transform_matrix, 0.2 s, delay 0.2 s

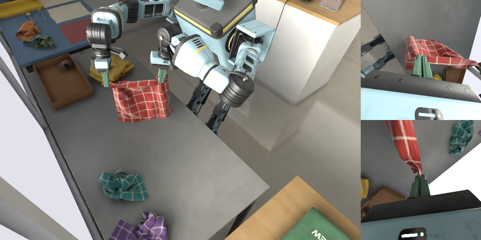R 635 11 301, 17 12 -98, 47 86 19, 2. L 440 130 303, 17 -12 -98, 85 -48 21, 2. Base. Camera 845 805 954, -39 -52 -76, -80 60 0
right matrix: -0.865 0.472 0.172 0.635 0.494 0.861 0.120 0.011 -0.092 0.189 -0.978 0.301; gripper: 0.002
left matrix: 0.495 0.852 0.172 0.440 0.869 -0.481 -0.117 0.130 -0.017 0.207 -0.978 0.303; gripper: 0.002
base: 0.000 0.000 0.000

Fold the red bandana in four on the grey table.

right matrix: -0.876 0.466 0.126 0.618 0.478 0.874 0.086 -0.019 -0.070 0.135 -0.988 0.274; gripper: 0.003
left matrix: 0.493 0.861 0.124 0.423 0.870 -0.486 -0.083 0.099 -0.011 0.149 -0.989 0.276; gripper: 0.003
